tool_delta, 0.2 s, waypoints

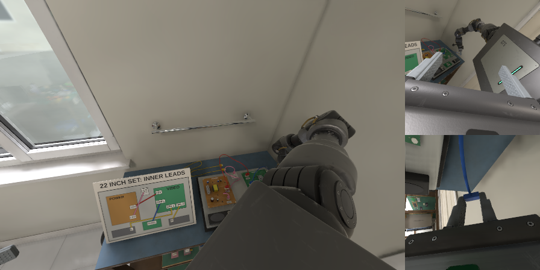R 543 694 402, 48 80 -36, 67 -6 74, 27. L -275 250 3, 86 7 51, 49 -38 -78, 110. Base. Head -46 38. Camera 784, 0 61 79, 100 0 0

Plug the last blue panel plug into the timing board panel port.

R503491483496506497473 L500499500
